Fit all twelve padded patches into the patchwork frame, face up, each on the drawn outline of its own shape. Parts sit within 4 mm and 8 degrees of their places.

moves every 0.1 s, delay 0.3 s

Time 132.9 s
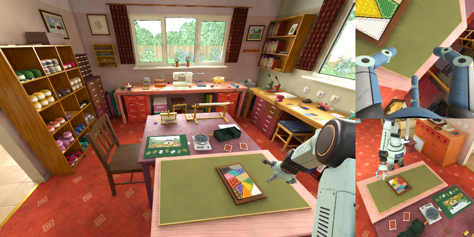C530 R642661375524590537588464531085t500450647i544525647m456526646e590544303 E494530

hold
hold
hold
hold
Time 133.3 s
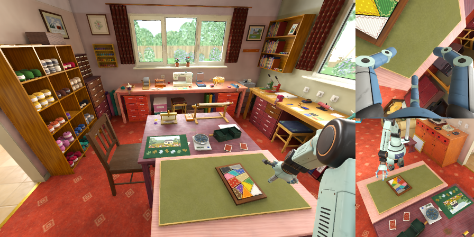C530 R643661375524590537588463531085t500450647i544525647m456526646e590544303 E494530

hold
hold
hold
hold
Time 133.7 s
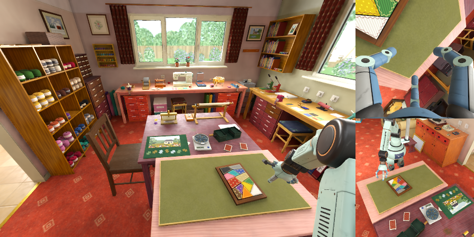C530 R643661375524590537588463531085t500450647i544525647m456526646e590544303 E494530

hold
hold
hold
hold
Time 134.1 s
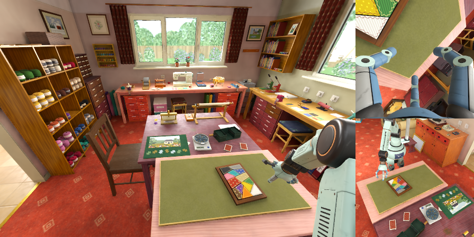C530 R643661375524590537588463531085t500450647i544525647m456526646e590544303 E494530

done
